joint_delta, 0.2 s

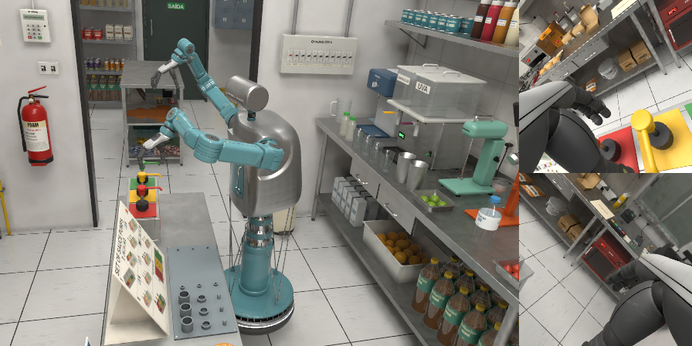R joints 148 70 -81 95 -84 110 -154, 403 -408 487, 0 0 -100, 100 0 0, 96, tips 15 -12 123, 21 106 124, 4 106 125. L joints 116 18 -88 99 69 -97 93, 536 47 279, 2 -1 -100, -97 -25 -2, 70, tips 15 -4 124, 24 -89 126, 6 -89 125. Torso joints 266. Base. Camera 731 1739 1039, -34 -84 -42, -94 34 8

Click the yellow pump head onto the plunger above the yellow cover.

L507562531578528518433501t500500500i500500500m500500500 B500500500
